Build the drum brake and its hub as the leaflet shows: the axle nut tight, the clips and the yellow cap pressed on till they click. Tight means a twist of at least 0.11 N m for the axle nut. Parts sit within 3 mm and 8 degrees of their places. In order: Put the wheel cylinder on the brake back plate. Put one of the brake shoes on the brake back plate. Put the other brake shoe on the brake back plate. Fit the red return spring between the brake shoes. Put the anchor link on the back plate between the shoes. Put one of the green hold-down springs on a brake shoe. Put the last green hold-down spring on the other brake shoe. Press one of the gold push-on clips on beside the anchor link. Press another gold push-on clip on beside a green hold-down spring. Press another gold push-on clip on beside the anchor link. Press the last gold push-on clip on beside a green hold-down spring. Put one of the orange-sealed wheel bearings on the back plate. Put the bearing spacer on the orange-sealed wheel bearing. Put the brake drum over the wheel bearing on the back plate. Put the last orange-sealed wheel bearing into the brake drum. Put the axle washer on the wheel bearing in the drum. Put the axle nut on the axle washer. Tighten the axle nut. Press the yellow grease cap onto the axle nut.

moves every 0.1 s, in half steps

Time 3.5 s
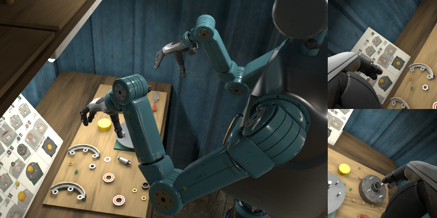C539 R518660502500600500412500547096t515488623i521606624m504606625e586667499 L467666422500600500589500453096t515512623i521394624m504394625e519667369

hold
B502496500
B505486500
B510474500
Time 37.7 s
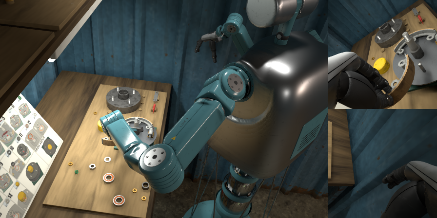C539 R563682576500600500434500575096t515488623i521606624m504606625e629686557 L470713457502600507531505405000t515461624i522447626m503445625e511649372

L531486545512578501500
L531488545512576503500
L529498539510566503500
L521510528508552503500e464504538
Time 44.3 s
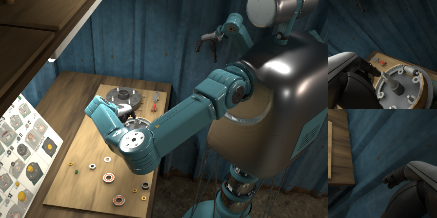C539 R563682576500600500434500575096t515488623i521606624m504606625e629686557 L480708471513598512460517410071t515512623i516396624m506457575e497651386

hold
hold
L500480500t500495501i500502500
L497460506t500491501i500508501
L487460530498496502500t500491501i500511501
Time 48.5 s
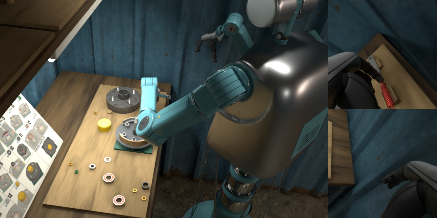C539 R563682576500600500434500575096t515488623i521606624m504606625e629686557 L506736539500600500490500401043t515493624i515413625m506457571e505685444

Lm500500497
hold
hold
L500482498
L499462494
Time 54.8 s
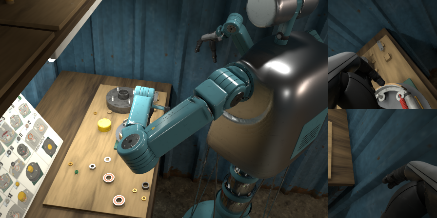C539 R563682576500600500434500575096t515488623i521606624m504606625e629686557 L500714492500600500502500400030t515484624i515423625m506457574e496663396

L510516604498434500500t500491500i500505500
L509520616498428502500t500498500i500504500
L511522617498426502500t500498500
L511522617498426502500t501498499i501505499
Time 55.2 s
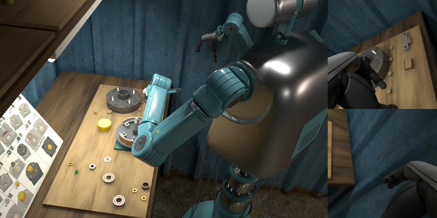C539 R563682576500600500434500575096t515488623i521606624m504606625e629686557 L502718515501600498551498414020t515478624i515429625m506457574e505686424

L511522615498426504500t501489497i502513497m500500497
L511524617498426504500t500499500i500502500m500499500
L513524615498426504500t500493499i500506499m500500499
L512522607498432504500t500504502i499494502m500500502
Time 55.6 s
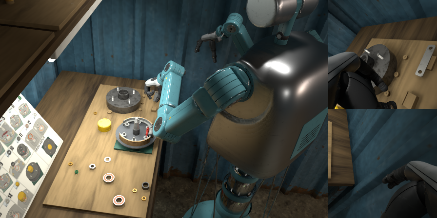C539 R563682576500600500434500575096t515488623i521606624m504606625e629686557 L504722540501600497588498453011t515472623i516436624m506456573e521691458

L513520599498438504500i499495501e549444633
L511516577500452504500e526436606
L504510550500468504500e516444573
L501508524500484502500e510468537
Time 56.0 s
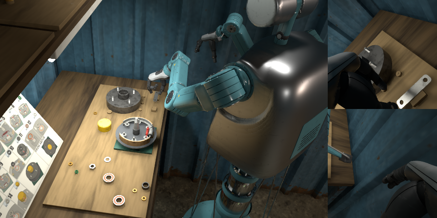C539 R563682576500600500434500575096t515488623i521606624m504606625e629686557 L506726556500600496599499487016t515475625i515431625m506457574e529679481

L499502508e504488514
Le500500502
hold
L500502500500500500500
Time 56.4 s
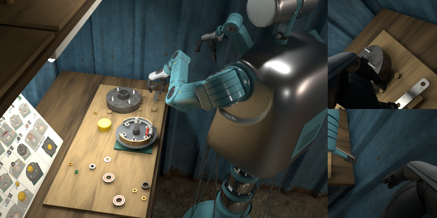C539 R563682576500600500434500575096t515488623i521606624m504606625e629686557 L506726557500600497599500490016t515475625i515431625m506457574e530678483

L500512500e496500500
L500526500e492498501
L498540498500498500500e492496501
L500548498e498494502
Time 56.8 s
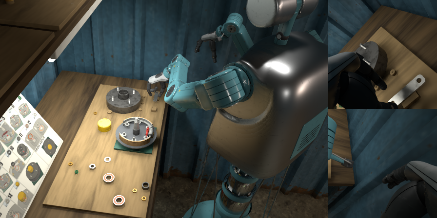C539 R563682576500600500434500575096t515488623i521606624m504606625e629686557 L506732557499600496600500491016t515475625i515431625m506457574e529677483

L500542498e500496504
L500526500e500496504
L500512500e498498502
hold
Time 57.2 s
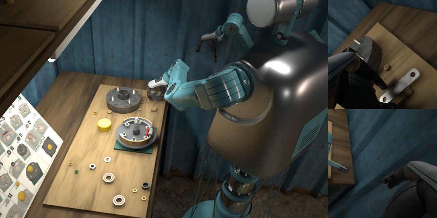C539 R563682576500600500434500575096t515488623i521606624m504606625e629686557 L506737557500600497600500491017t515475625i515431625m506457574e529676484

hold
Lt500496500i500502500
Lt500493500i500505500
Li500505500
Lt500494500i500506500
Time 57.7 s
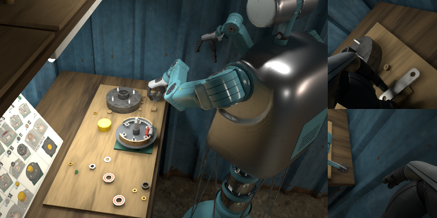C539 R563682576500600500434500575096t515488623i521606624m504606625e629686557 L506737557500600497600500491009t514470625i515435626m506457574e529676484

Lt501494500i501506500
Lt501494500i501506500
Lt501496499i500503499
Lt501490497i501509497m500500498
Lt502484494i502515494m500500497
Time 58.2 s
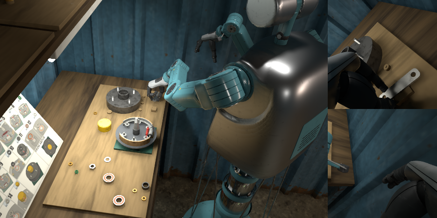C539 R563682576500600500434500575096t515488623i521606624m504606625e629686557 L506737557500600497600500491004t514467625i515439626m506456573e529676484

Lt502489496i502510496m500500497
Lt501492498i501507498m500500497
Lm500500497
Lm500500497
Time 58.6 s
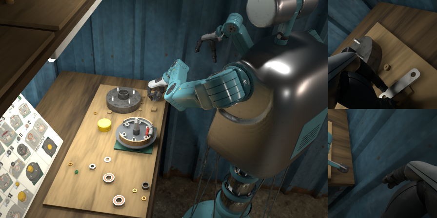C539 R563682576500600500434500575096t515488623i521606624m504606625e629686557 L506737557500600497600500491005t514467625i515438625m506456570e529676484

Lm500500497
hold
Lm500500497
L500484500
L498464498m500500497e475490495
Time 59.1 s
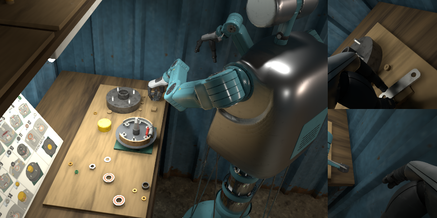C539 R563682576500600500434500575096t515488623i521606624m504606625e629686557 L506736557500600497600500491005t514467625i515438626m506456566e528676484

L485450477502500500500e441490474
L470446449t502492497i501509497m500499498e422500446
L457452420502500500500t502490497i502510497e419512421
L447460405504500500500t502488496i502512496m500499499e423516404
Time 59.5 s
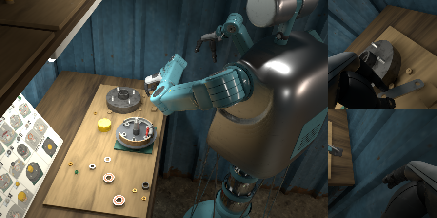C539 R563682576500600500434500575096t515488623i521606624m504606625e629686557 L501725548499600499600501490005t515467624i515439625m506455563e514676473

L444462400504500498500t501486496i502513496e430512397
L442464398504500498500t501485495i502515495e438502396
L442464398504500500500t502484494i503516494e444494396
L442464398504500500500e450486395
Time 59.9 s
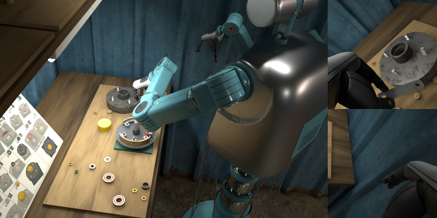C539 R563682576500600500434500575096t515488623i521606624m504606625e629686557 L489717527500600503599501490004t515466624i516439625m506455563e500677451

L442464398
L442462398504500500500
L446464397504500500500
L450466397504500500500
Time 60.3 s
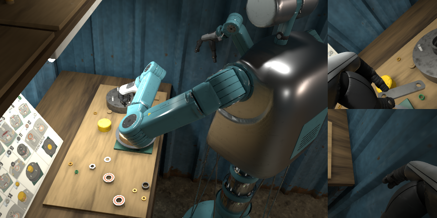C539 R563682576500600500434500575096t515488623i521606624m504606625e629686557 L477710505500600506599501490003t515466624i517440625m506455563e492672427

L474478396504500500500e487446385
L504496397506498499500
L518532424
L513568458502500498500
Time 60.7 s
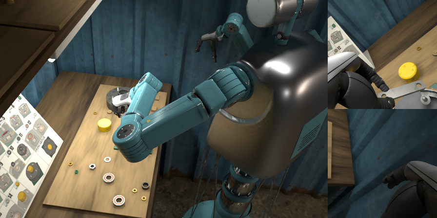C539 R563681576500600500434500575096t515488623i521606624m504606625e629686557 L475710485500600510600501490003t515465624i517440625m506455563e491662404

L506574483t502486496i501514495
L502558496t501491498i500509497m500500499
L500532500t501493498i500507498
L500514500t501493498i501506498
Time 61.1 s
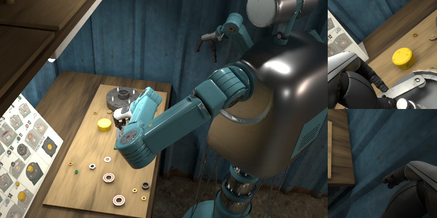C539 R563682576500600500434500575096t515488623i521606624m504606625e629686557 L476722483501600510600500490004t515467624i516440625m506455562e494665402

hold
L500500500m500500501
hold
L500500500
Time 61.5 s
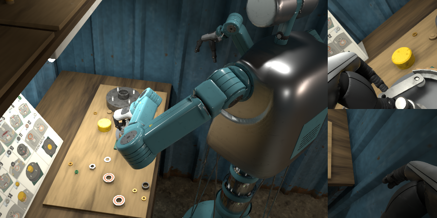C539 R563682576500600500434500575096t515488623i521606624m504606625e629686557 L476722483501600510600500490005t515467624i515438625m507455563e494665402

L500502500504498500500
L500504500506496499500
L500504498508496501500
L500504498508496501500
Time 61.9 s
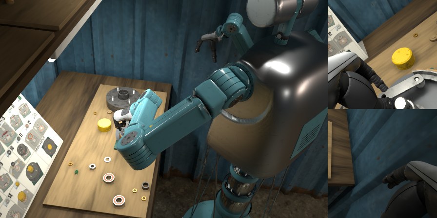C539 R563682576500600500434500575096t515488623i521606624m504606625e629686557 L476723483501599514600500492005t515467624i515438625m507455563e495665401

L500504498506496499500
L500504498506498499500
L500504498508498499500
L500504500506496499500
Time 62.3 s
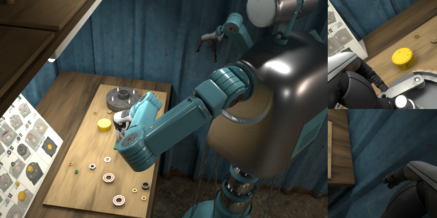C539 R563682576500600500434500575096t515488623i521606624m504606625e629686557 L476724483501598519600500494005t515467624i515438625m507455563e495665399

L500504500504496500500
L500506500
L500506498
L500508500
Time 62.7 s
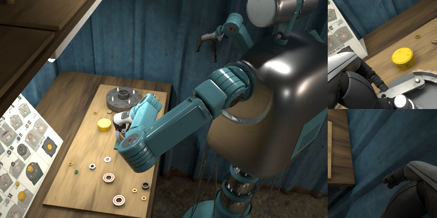C539 R563682576500600500434500575096t515488623i521606624m504606625e629686557 L476725483501598521600500496005t515467624i516438625m507455563e496665399

L500508500
L500508500
L500510500t500491498i501509498
L500510500t500492498i501508498
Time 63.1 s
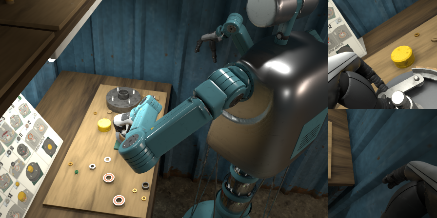C539 R563682576500600500434500575096t515488623i521606624m504606625e629686557 L476727483501598521600500496005t515467624i515439625m507455563e496666399

L500508500t501492498
L500506500
hold
Lt501491498
Lt501489497i502510497
Lt501490497i502509497
Lt500496499i500504499
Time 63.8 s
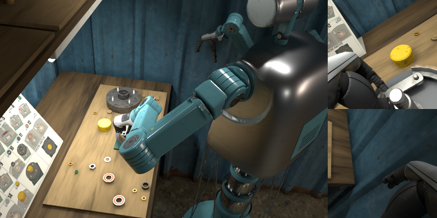C539 R563682576500600500434500575096t515488623i521606624m504606625e629686557 L476728483501598521600500496005t515467624i516439625m507455563e496667399

Lt500501500i499500500
Lt500501500i499499500
Lt500502500i500498500
Lt500502500i500497500
Lt500503500i500497500
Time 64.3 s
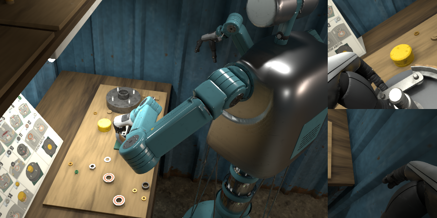C539 R563682576500600500434500575096t515488623i521606624m504606625e629686557 L476728483501598521600500496010t515470625i515436625m507455563e497667399

hold
Lm500500503
Lm500501506
Lm500501504
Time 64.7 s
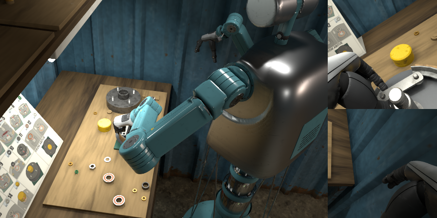C539 R563682576500600500434500575096t515488623i521606624m504606625e629686557 L476728483501598521600500496012t515472625i515434625m507456567e497667399

Lm500501506
Lm500501505
Lm500500505
hold
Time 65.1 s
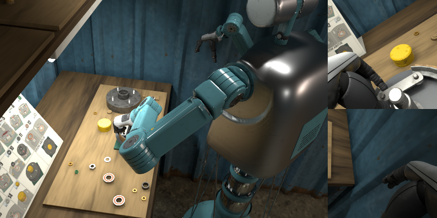C539 R563682576500600500434500575096t515488623i521606624m504606625e629686557 L476728483501598521600500496012t515472625i515434625m507457572e497667399

Li500501500
L500484500
L498466500
L487450510500502502500
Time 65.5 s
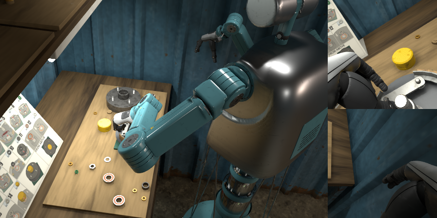C539 R563682576500600500434500575096t515488623i521606624m504606625e629686557 L475723483501598521600500496011t515472625i515435625m507456574e496665399

L470442521498504502500
L453460546492510501500
L442488573486514502500
L468510592482518502500
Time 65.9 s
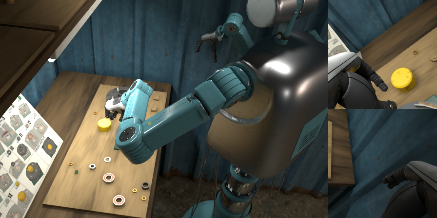C539 R563682576500600500434500575096t515488623i521606624m504606625e629686557 L466717494501599514599501488011t515472625i515435625m507456574e493667408

L512518603482520504500
L542524604482520504500
L551526595484518504500
L540532566490512501500
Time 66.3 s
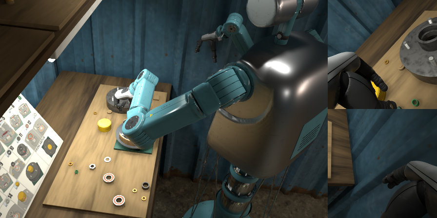C539 R563682576500600500434500575096t515488623i521606624m504606625e629686557 L474722515500600501597500474011t515472625i515435625m507456574e495676432

L520536532496506500500e510512535
L507528509
hold
hold
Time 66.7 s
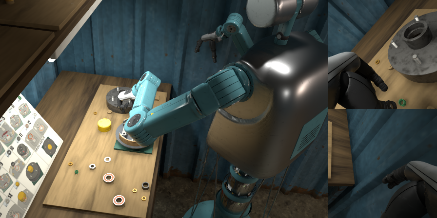C539 R563682576500600500434500575096t515488623i521606624m504606625e629686557 L475727517500600500596500473011t515472625i515435625m507456574e496677436

L500500500
hold
L500512500
L500524500
L500540502498500500500
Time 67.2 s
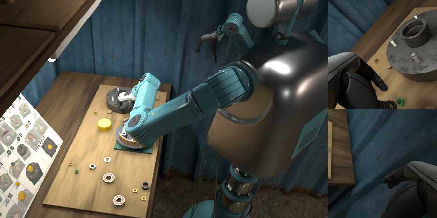C539 R563682576500600500434500575096t515488623i521606624m504606625e629686557 L475729517500600500596500473011t515472625i515435625m507456574e497678436

L500550502
L500542500
L502524500
L500512500
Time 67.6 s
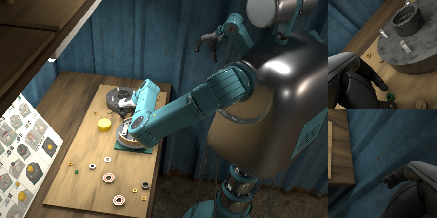C539 R563682576500600500434500575096t515488623i521606624m504606625e629686557 L475737517500600499596500473011t515472625i515435625m507456574e499681437

L500504500
hold
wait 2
Lt501497500i500501500
Lt500494500i500505500
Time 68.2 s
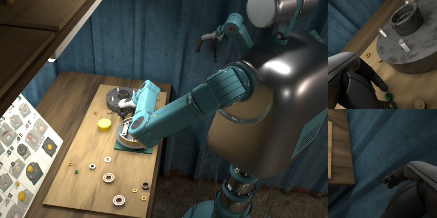C539 R563682576500600500434500575096t515488623i521606624m504606625e629686557 L475738517500600499596500473010t515471625i515435625m507456574e500681437

hold
Lt500494500i500505500
Lt500494500i500506500
Lt501494500i501506500
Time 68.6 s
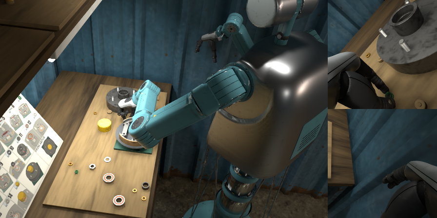C539 R563682576500600500434500575096t515488623i521606624m504606625e629686557 L475738517500600500596500473002t515465625i515440626m507456574e499681437

Lt500497499i500503499
Lt501494497i501506497m500500499
Lm500500497
Lt500492498i501507498
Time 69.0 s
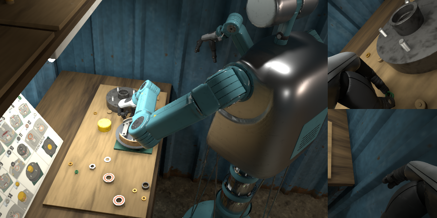C539 R563682576500600500434500575096t515488623i521606624m504606625e629686557 L475738517500600499596500473001t515465624i516441625m507456572e499681437

Lt500494499i501505499m500500497
Lm500500497
hold
L500500500i501506499
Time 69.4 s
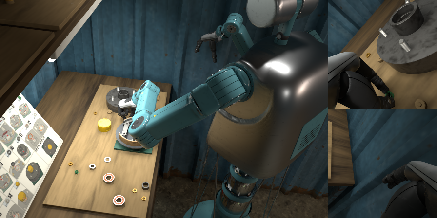C539 R563682576500600500434500575096t515488623i521606624m504606625e629686557 L475738517500600499596500473001t515465625i516441626m507456569e499681437

L500482500
L502458498
L512426485e480478482
L530404466e474472469
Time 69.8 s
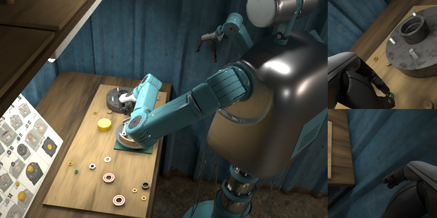C539 R563682576500600500434500575096t515488623i521606624m504606625e629686557 L477727515500600500596500473001t515465625i516441626m507456568e497679435

L550414444500500500500e481478454
L565444430e492488445
L552484442
L530516466t502494499
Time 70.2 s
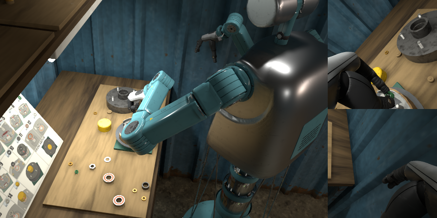C539 R563681576500600500434500575096t515488623i521606624m504606625e629686557 L488717503499600500596501473001t515465625i516441626m507456568e495676425

L513522487m500500499
hold
L500502500
Lt500494498
